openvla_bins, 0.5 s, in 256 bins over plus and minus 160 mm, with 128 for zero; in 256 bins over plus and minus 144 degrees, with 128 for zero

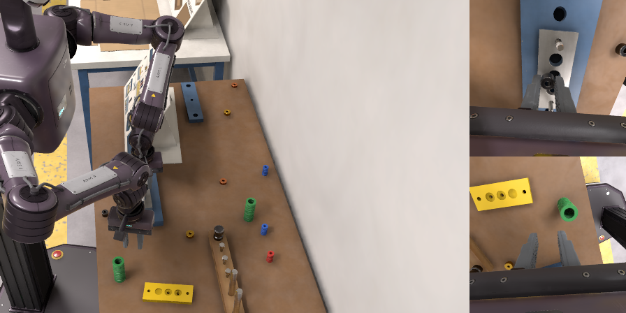R -272 232 1513, -8 71 70, -99 -11 0, 28. L -282 89 1768, -8 71 70, -98 8 -19, 19. Base. Camera 1401, 8 -71 -70

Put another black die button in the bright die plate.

128 128 128 128 128 128 65 122 128 127 128 128 128 0 128 128 128
